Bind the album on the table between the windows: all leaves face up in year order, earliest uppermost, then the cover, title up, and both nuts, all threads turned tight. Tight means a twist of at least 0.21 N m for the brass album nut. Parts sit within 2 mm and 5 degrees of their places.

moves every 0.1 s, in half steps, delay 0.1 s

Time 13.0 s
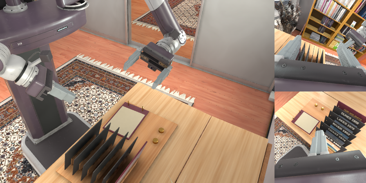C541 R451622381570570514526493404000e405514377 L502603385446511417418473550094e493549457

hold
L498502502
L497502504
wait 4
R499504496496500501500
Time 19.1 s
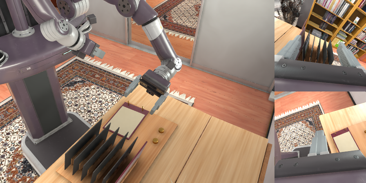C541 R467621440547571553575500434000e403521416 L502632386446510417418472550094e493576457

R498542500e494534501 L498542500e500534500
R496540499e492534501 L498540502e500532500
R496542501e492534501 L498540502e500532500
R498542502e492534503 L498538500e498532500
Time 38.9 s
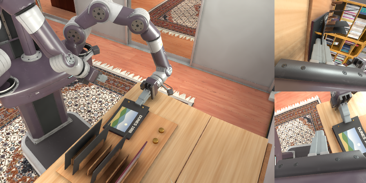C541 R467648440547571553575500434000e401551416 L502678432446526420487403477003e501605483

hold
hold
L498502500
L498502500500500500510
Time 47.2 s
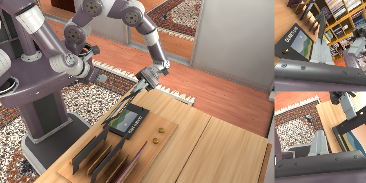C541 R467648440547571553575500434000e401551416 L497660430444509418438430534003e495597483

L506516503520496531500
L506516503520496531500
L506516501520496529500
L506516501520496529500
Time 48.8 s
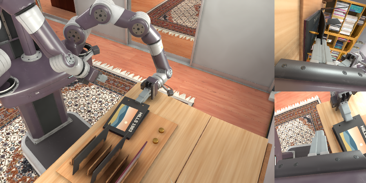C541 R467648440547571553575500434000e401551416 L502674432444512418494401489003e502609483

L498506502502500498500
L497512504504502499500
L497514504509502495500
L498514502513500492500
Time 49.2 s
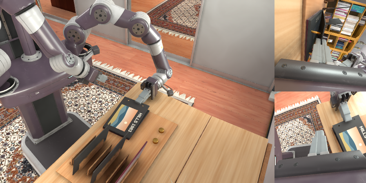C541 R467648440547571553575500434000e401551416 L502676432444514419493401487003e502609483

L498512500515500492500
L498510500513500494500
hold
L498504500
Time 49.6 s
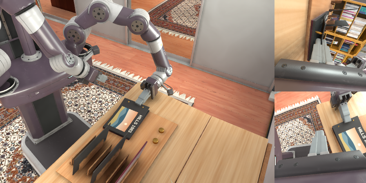C541 R467648440547571553575500434000e401551416 L502678432445525420489403478003e501606483

hold
hold
L498502500500500498510
L498502500500500498507
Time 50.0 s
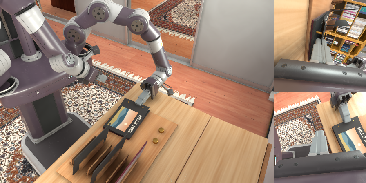C541 R467648440547571553575500434000e401551416 L502678432445525420488403478003e501605483

hold
L500500500
hold
L503500506
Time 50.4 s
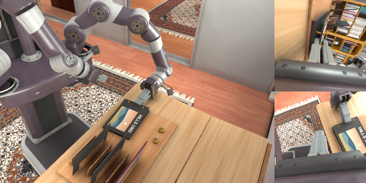C541 R467648440547571553575500434000e401551416 L502678432445525420488403478009e501605483

L506500515
L511498524
L514494528
L507478519500502502500
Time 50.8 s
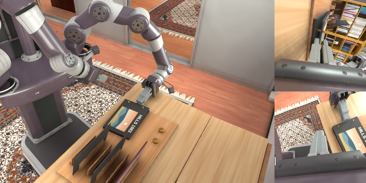C541 R467648440547571553575500434000e401551416 L504677436445525420488403478009e501605485

L495464503
L488468486
L483484477
L488496482
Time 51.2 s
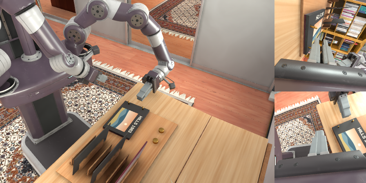C541 R467648440547571553575500434000e401551416 L503671436444525421488403478009e500601486

hold
hold
hold
L499494494495500495516
L498486488489502488500
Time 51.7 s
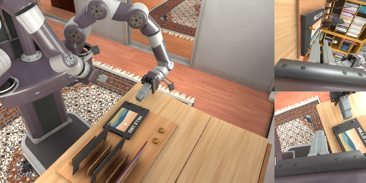C541 R467648440547571553575500434000e401551416 L502671434444524421488403478009e500600484

L499476480485504480500
L498468471479504475500
L498462467475506472500
L498462467476506470500
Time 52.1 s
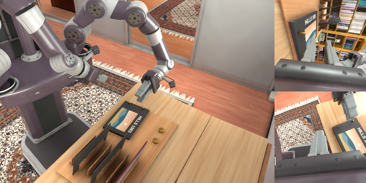C541 R467648440547571553575500434000e401551416 L502666430446523419476404489025e498597482

L499464466476506470500
L497470463475506472500
L496478457475506472500
L495488451475504472500
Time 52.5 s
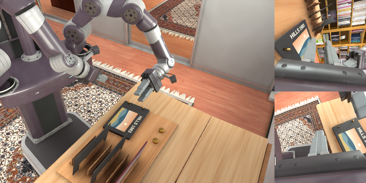C541 R467648440547571553575500434000e401551416 L502658423446520418455411507025e495592478

L493496447476504470500
L491504444476506470500
L492506442476506470500
L492508440475504472500
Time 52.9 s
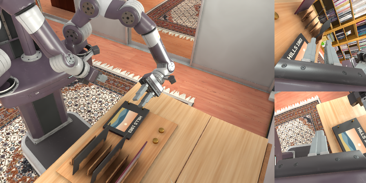C541 R467648440547571553575500434000e401551416 L501657411447517417438425524025e494594472

L492508440475504472500
L494508441476506470500
L492510440476506470500
L490512440475504472500
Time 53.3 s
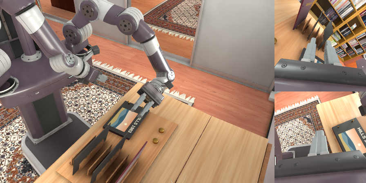C541 R467648440547571553575500434000e401551416 L500658399446514417426445539025e493598465

L480522437477504475500
L472532436481502477500
L471534448488502484500
L479528465493500489500
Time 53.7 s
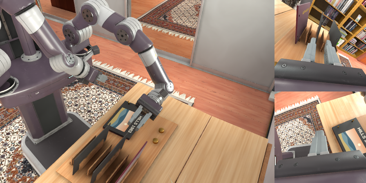C541 R467648440547571553575500434000e401551416 L497662385445510417419467549025e491605456

L488516482
hold
L498504500500500500500
hold
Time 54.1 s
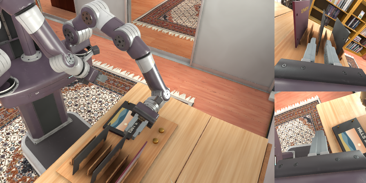C541 R467648440547571553575500434000e401551416 L494665380445510417418472550025e489608453

hold
L490500486
L480500471
L476502467498502498500
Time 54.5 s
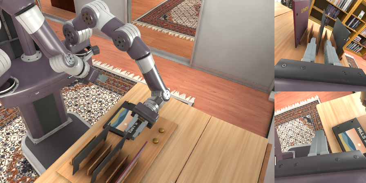C541 R467648440547571553575500434000e401551416 L493666379445510417418472550025e489609453

L480502471
L486502482
hold
hold
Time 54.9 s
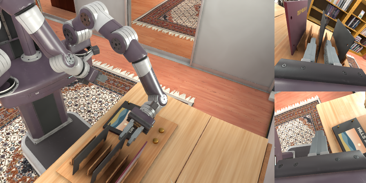C541 R467648440547571553575500434000e401551416 L489666373445510417419473551025e487609449

L500500500500500500475
hold
hold
hold
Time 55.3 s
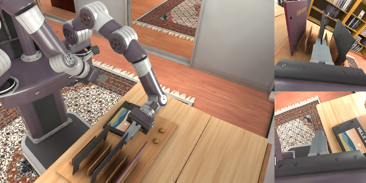C541 R467648440547571553575500434000e401551416 L489665373444510417419473551002e487609449

hold
hold
L507488507
L518472519
L533462537
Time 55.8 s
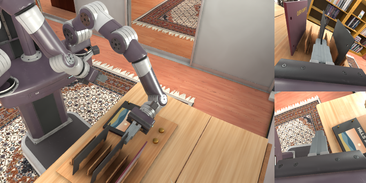C541 R467648440547571553575500434000e401551416 L490665374444510417419473551003e487609449

L545460555
L553470570
L556484580
L557490586
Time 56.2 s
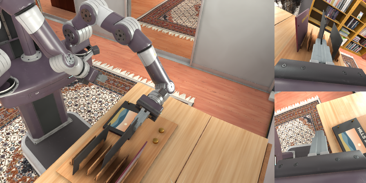C541 R467648440547571553575500434000e401551416 L499657384445510417418473551003e491603457

L555492586
L555492586
L553494584500500502500
L540500574505500509500
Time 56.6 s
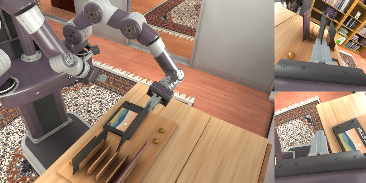C541 R467648440547571553575500434000e401551416 L511655403445510417418473551003e497603468

L522504560510500515500
L503510539515498524500
L489514525520498529500
L483516520522498531500
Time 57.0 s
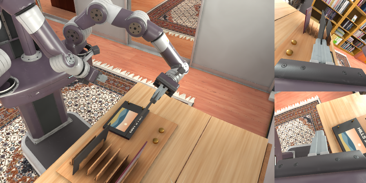C541 R467648440547571553575500434000e401551416 L516655416445510417421461548003e500605475

L481516518520498531500
L481516518520498531500
L483516518520498531500
L483516520520498529500
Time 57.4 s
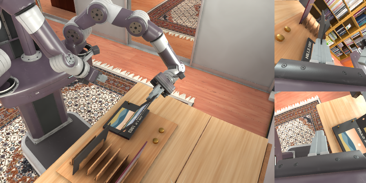C541 R467648440547571553575500434000e401551416 L513659419444509418433437539003e500605477

L481516520520498529500
L481516518522498531500
L483516518522498531500
L483516518520498531500
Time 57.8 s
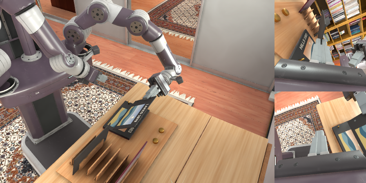C541 R467648440547571553575500434000e401551416 L510662423443509418448419527003e501605479

L481516518520498531500
L481516518520498531500
L481516518522496529500
L483516518522496529500
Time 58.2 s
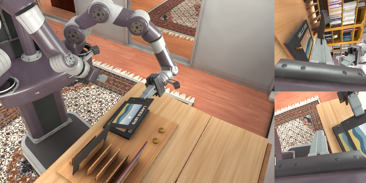C541 R467648440547571553575500434000e401551416 L506665427443507418469406513003e501606481

L483516518520498529500
L483518518519498527500
L486522514517498523500
L491528509515500512500
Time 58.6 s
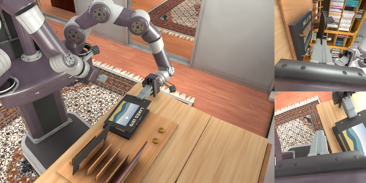C541 R467648440547571553575500434000e401551416 L503668431444508418489401498003e502607483

L495532503512500502500
L498524500508500497500
hold
hold
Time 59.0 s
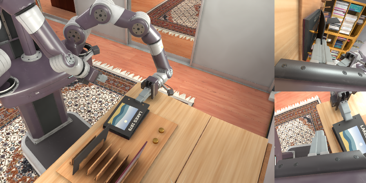C541 R467648440547571553575500434000e401551416 L502674432443512418495401489003e502609484

hold
L498508500
L496512499502500498500
L498514500507498495500
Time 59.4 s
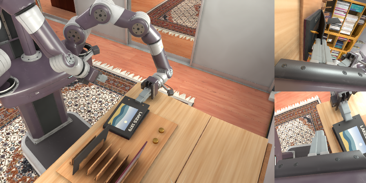C541 R467648440547571553575500434000e401551416 L502674432443512419494401489003e502609483

L498510500511500493500
L498508502511500493500
L498508500509500495500
L498506500506500497500
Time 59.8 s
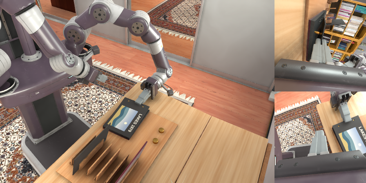C541 R467648440547571553575500434000e401551416 L502677432444519419491402483003e501607483

hold
hold
L500500500500500500510
L500500500500500500507
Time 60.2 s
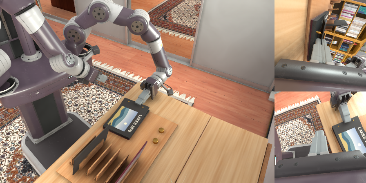C541 R467648440547571553575500434000e401551416 L502677432445522420490403480003e501606483

hold
L503502506
L506500515
L511498524
